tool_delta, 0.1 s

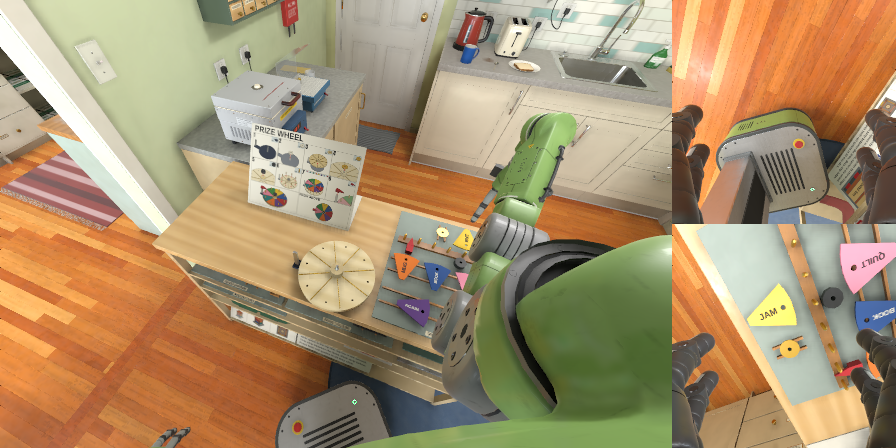R 467 560 506, 0 100 0, -68 0 -74, 116, tips 18 -64 148, 18 67 147, -18 67 147, -18 -68 147. L -415 930 -85, 0 100 0, -4 0 100, 126, tips 18 74 147, 18 -74 147, -18 -74 147, -18 74 147. Base. Head -20 52. Camera 1613, 2 79 62, 100 -2 0

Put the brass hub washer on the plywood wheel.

R477503539500500486486t500506499i500490499m500490499r500511499 L500500500 B500500500
